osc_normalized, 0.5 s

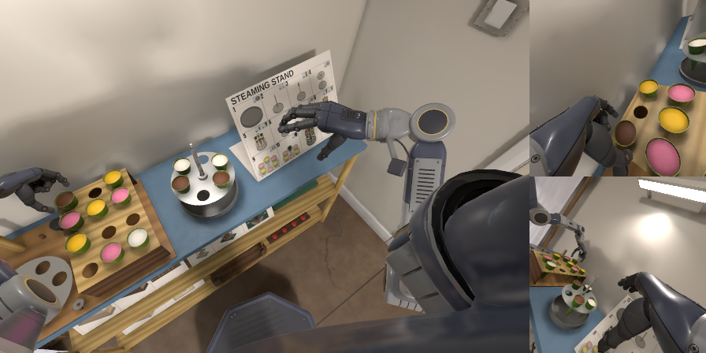R 410 -230 313, 35 45 -82, 50 65 57, 96, tips 15 -12 123, 21 106 124, 4 106 125, -13 107 122, -28 104 102. L 590 399 145, -8 -19 -98, -92 39 0, 44, tips 15 -6 124, 15 -87 125, 6 -43 74, -10 -40 66, -22 -39 60. Base. Camera 99 -24 734, 51 -19 -84, -34 -94 0

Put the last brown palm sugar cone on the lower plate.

[0.000, 0.000, 0.000, 0.000, 0.000, 0.000, -1.00, 0.000, 0.000, 0.000, 0.000, 0.000, 0.000, 0.000, 0.000, 0.000, 0.000, 0.000, 0.000, 0.000, 0.000, 0.000, -0.009, -0.020, -0.124, -0.005, -0.010, 0.012, 0.33, 0.000, -0.056, 0.000, 0.000, 0.056, 0.000, 0.000, 0.000, 0.000, 0.000, 0.000, 0.000, 0.000, 0.000, 0.000, 0.000, 0.000, 0.000]
